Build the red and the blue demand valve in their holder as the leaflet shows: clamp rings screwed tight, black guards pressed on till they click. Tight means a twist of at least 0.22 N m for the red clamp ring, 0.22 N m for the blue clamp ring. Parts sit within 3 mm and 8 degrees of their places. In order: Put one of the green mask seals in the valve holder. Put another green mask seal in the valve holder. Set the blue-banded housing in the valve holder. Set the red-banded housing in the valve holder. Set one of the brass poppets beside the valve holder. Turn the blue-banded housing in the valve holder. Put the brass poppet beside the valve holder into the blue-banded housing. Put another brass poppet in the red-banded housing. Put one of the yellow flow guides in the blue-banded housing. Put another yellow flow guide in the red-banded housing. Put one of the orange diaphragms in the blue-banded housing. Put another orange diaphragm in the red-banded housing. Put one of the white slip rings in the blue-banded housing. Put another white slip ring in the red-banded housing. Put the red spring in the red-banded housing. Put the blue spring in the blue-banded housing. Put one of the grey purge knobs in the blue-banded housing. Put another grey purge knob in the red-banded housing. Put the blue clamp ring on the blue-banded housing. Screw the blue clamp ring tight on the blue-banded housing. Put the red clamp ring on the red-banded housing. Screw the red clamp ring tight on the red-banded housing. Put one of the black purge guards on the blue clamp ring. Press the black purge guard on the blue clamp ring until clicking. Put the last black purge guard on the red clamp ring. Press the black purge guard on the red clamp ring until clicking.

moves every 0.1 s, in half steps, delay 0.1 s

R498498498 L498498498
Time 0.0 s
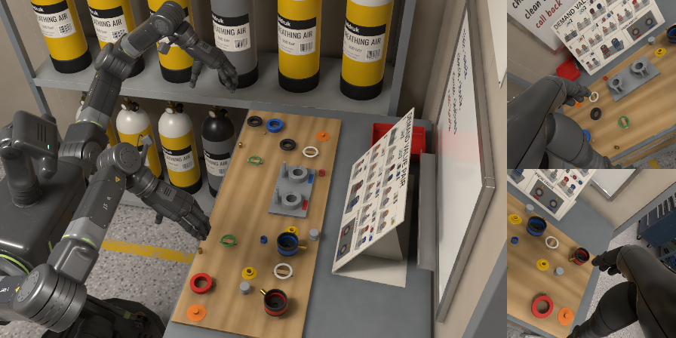C545 R443740449500600500597500476096t515488623i521606624m504606625r487607622l472604602e395705379 L457726562500600500403500524096t515512623i521394624m504394625r487393622l472396602e380726597

Lm500502500
Li498500500m500519499r500511501l500502501
Li496500500m500544485r500542494l502524507
Li495500500m502554462r502563467l506554496
Lm502539457r503548448l507560467
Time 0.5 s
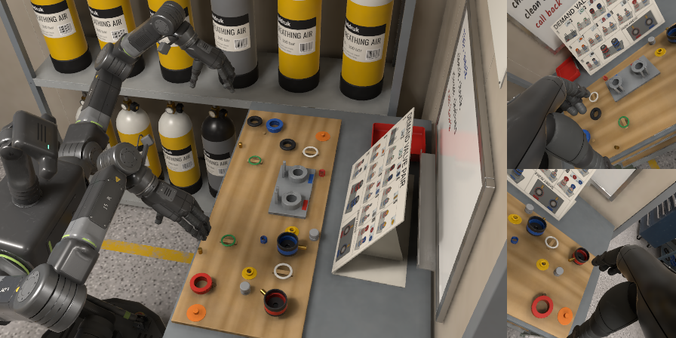C545 R443740449500600500597500476096t515488623i521606624m504606625r487607622l472604602e395705379 L457726562500600500403500524085t515512623i518395624m504430616r487426619l473413608e380726597

Li498500500m502515471l504536455
Ll501509467
Lm500501494l500499488
Lm500500496r500500495l501499495
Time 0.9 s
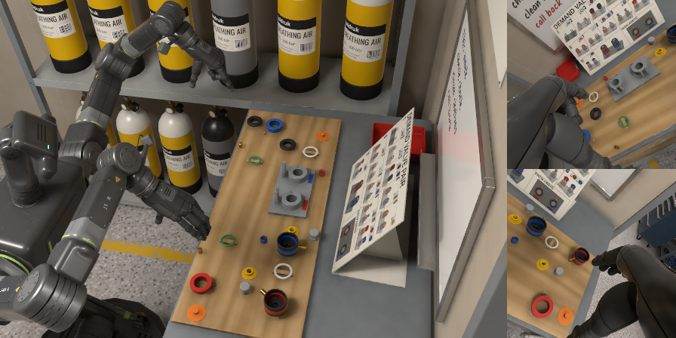C545 R443740449500600500597500476096t515488623i521606624m504606625r487607622l472604602e395705379 L457726562500600500403500524072t515512623i515395624m506456578r490460570l478462564e380726597

Rm500498500 Lm500500497l501499496
Ri498500500m500481499r500489501l500498501 Lr500500498
Ri496500500m500456485r500458494l502476507 Lr500500499l500500499
Ri495500500m502446462r502437467l506446496
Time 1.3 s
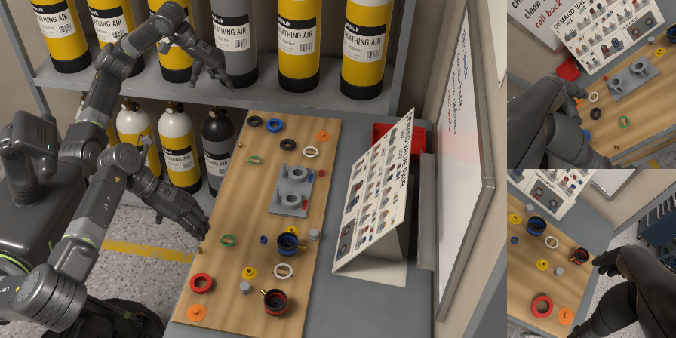C545 R443740449500600500597500476096t515488623i520606624m504592625r487598623l472602604e395705380 L457726562500600500403500524072t515512623i515394624m506456575r490460566l479461559e380726597

Rm502461457r503452448l507440467
Ri498500500m502485471l504464455
Rm501496488l501491467
Rm500499494l500501488
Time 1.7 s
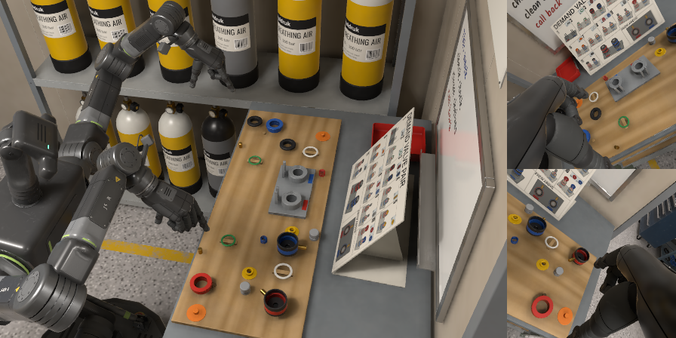C545 R443740449500600500597500476072t515488623i515605624m506544579r490540572l478537569e395705380 L457726562500600500403500524072t515512623i515394624m506456575r490460566l479461559e380726597

Rm500500496r500500495l501501495
R496492500l501501496e506504502 L496490498
R494476500500500498500r500500498l501500498e514506504 L492476500500500498500e488476502
R492458500r500500499l500500499e516500506 L492456500e480452502
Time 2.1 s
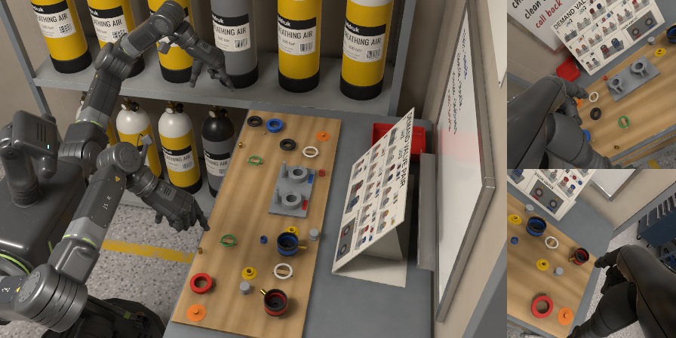C545 R443739449500600500597500476072t515488623i515606624m506544575r490540566l479539560e396705380 L457725562500600500403500524072t515512623i515394624m506456575r490460566l479461559e380726597

R492444498e514492510 L492442500e476432499
R494442498e512486512 L494440498e478426495
R498448498e510484512 L498446498e482432496
R500456498e506482512 L500454498e486442500
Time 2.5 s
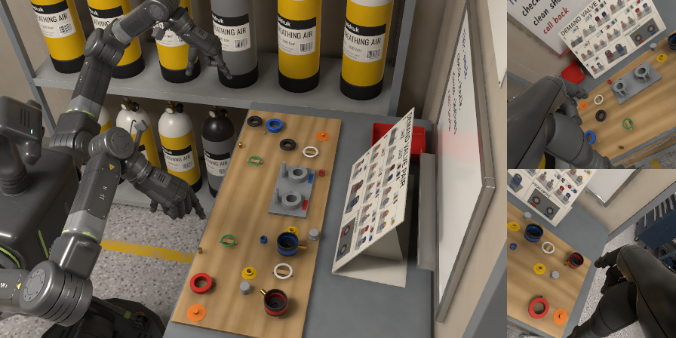C545 R442728449501600500597499476072t515488623i515606624m506544575r490540566l479539560e398704381 L456714562501600500403501524072t515512623i515394624m506456575r490460566l479461559e376713597

R502456498e506480510 L502456498e488444500
R502456498e506480512 L502454498e488442500
R500458498e508486512 L502456496e490442500
R500468496e510492510 L502464496500500500500e492450502
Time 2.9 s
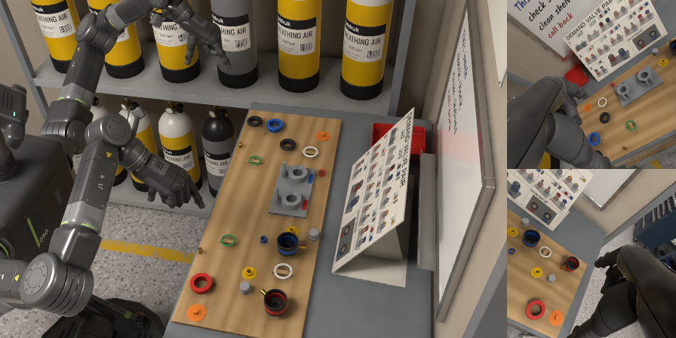C545 R443720449500600500597499476072t515488623i515606624m506544575r490540566l479539560e399700383 L456706562500600500403500524072t515512623i515394624m506456575r490460566l479461559e374701596

R502484496e514508510 Le496468504
R502496498500500502500e512514510
Re508512508 L500500498
R500498498500500500500 L500496498500500500500
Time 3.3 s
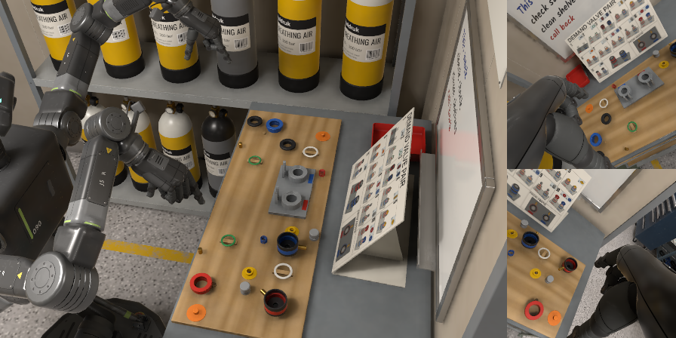C545 R443717449500600500597500476072t515488623i515606624m506544575r490540566l479539560e401701384 L457703562500600500403500524072t515512623i515394624m506456575r490460566l479461559e372693596

hold
hold
hold
L498498500
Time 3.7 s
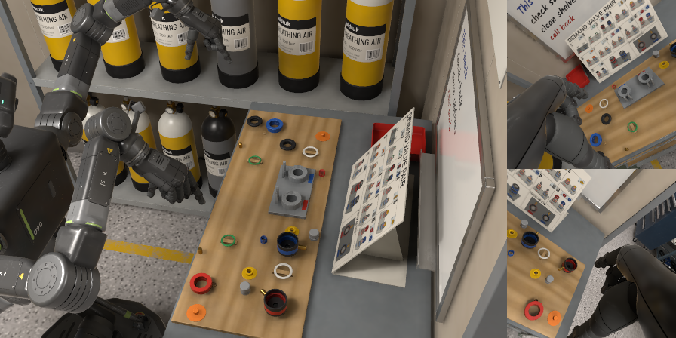C545 R443717449500600500597500476072t515488623i515606624m506544575r490540566l479539560e401701385 L457703562500600500403500524072t515512623i515394624m506456575r490460566l479461559e372693596

L498502502500498500500
L498508506498496500500
L496514510498494502500e494512508
L496520514496492502500e490516510
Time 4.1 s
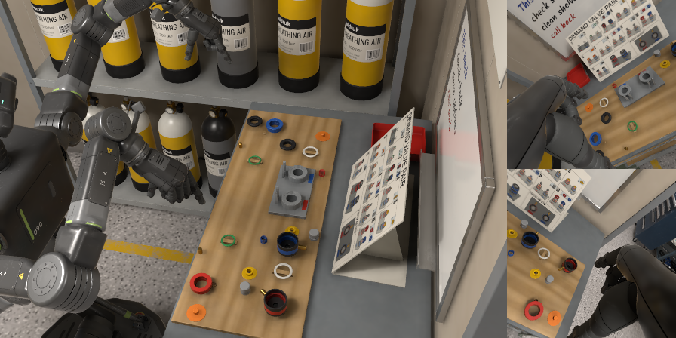C545 R443717449500600500597500476072t515488623i515606624m506544575r490540566l479539560e401701385 L457704563500600499403500522072t515512623i515394624m506456575r490460566l479461559e372694597

L496526514496490502500e488520512
L496534514494490502500e492526512
L496538514494490504500e490532514
L496544512492488504500e492536514
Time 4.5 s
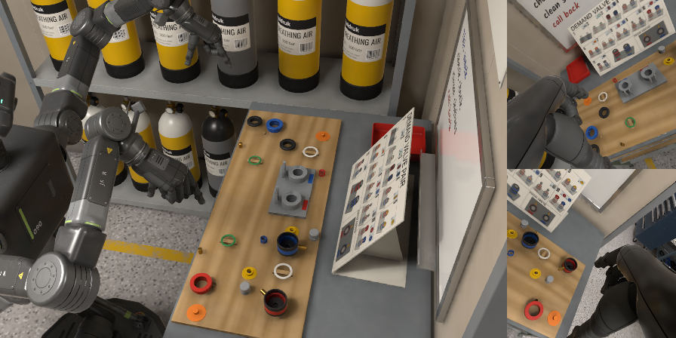C545 R443717449500600500597500476072t515488623i515606624m506544575r490540566l479539560e401701384 L456710566498600495401499516072t515512623i515394624m506456575r490460566l479461559e370698599

L498550508492488506500e494540514
L498556500490490506500e498542512
L500558492490492506500
L502560482492492504500
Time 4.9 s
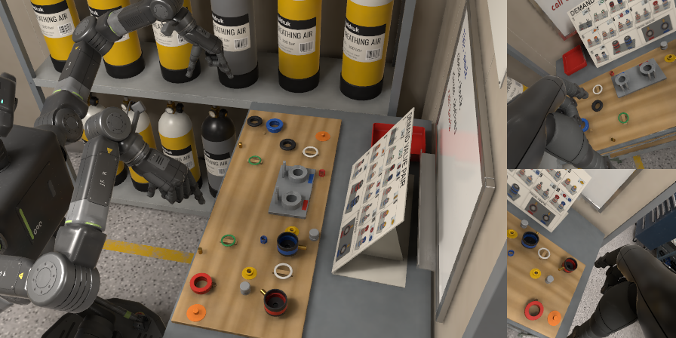C545 R443717449500600500597500476072t515488623i515606624m506544575r490540566l479539560e401701384 L456721567495599488400496508072t515512623i515394624m506456575r490460566l479461559e369706601

L505562472492494506500e512548508
L505564462492496506500e518554506
L507560450492500506500e524548503
L508558438492502504500e530542499
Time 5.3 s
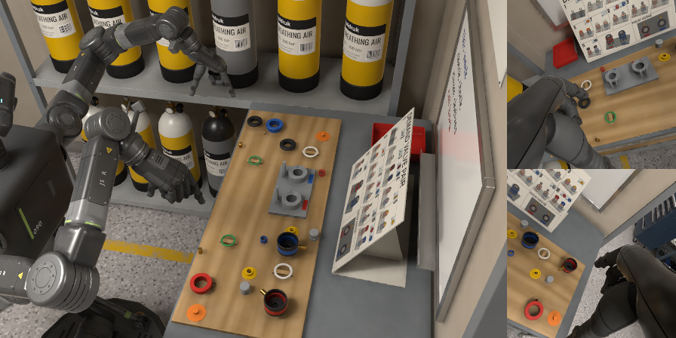C545 R443717449500600500597500476072t515488623i515606624m506544575r490540566l479539560e401701384 L457734561493598482400493505072t515512623i515394624m506456575r490460566l479461559e371715603

L508552428492504504500e532538497
L506546420494506502500e538532493
L502542416498508502500e540530489
L498536410500508500500
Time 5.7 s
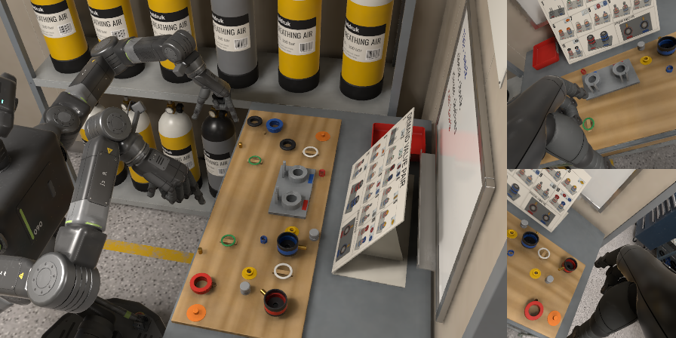C545 R443717449500600500597500476072t515488623i515606624m506544575r490540566l479539560e401701384 L458745547490597478401491509072t515512623i515394624m506456575r490460566l479461559e378723602

L494530408500510498500e550524483
L492524408502512498500
L488516412504512496500e548504481
L484516418506512496500
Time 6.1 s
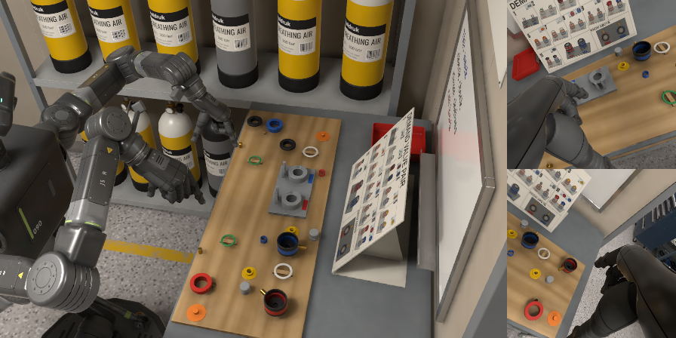C545 R443717449500600500597500476072t515488623i515606624m506544575r490540566l479539560e401701384 L457751529489597479402492516072t515512623i515394624m506456575r490460566l479461559e388729599

L482510424506512492500e534474485
Re498498502 L478510427508512494500e524444485
Re500498502 L475508439508510492500e520442486
L473510447510510492500e524458485
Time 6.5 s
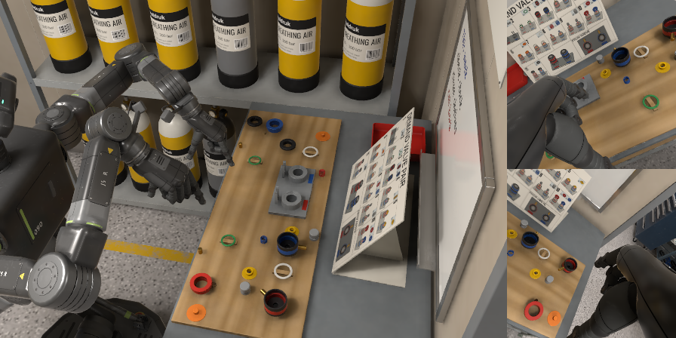C545 R443717449500600500597500476072t515488623i515606624m506544575r490540566l479539560e402701385 L455754515491598485403495523072t515512623i515394624m506456575r490460566l479461559e396725595

Re500498502 L475512455510510494500e522468483
L481506464510508494500e520468482
L481506472510506494500e514466486
L482504480508504492500e508470488
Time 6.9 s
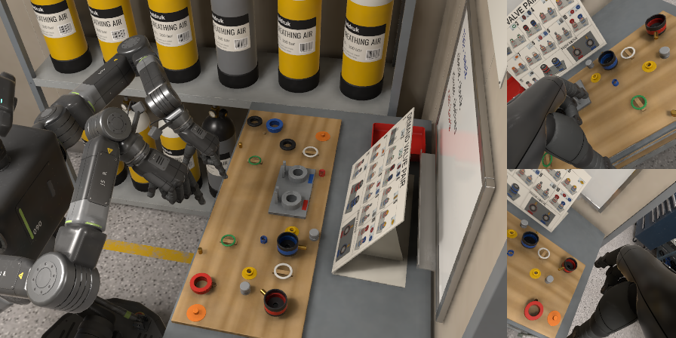C545 R443717449500600500597500476072t515488623i515606624m506544575r490540566l479539560e401701385 L450756506495600493404497529072t515512623i515394624m506456575r490460566l479461559e401717591

L482502484508504494500e508474488
L484504488506504496500e504478492
L488502490506502496500e504480494
L492500494504502496500e502484492
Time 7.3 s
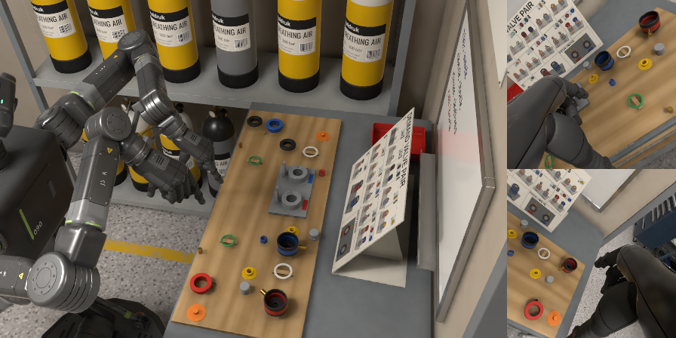C545 R443717449500600500597500476072t515488623i515606624m506544575r490540566l479539560e401701385 L448757504498600498405499531072t515512623i515394624m506456575r490460566l479461559e403711589

L492500496e500490496
L494498496502502498500
hold
L498498498
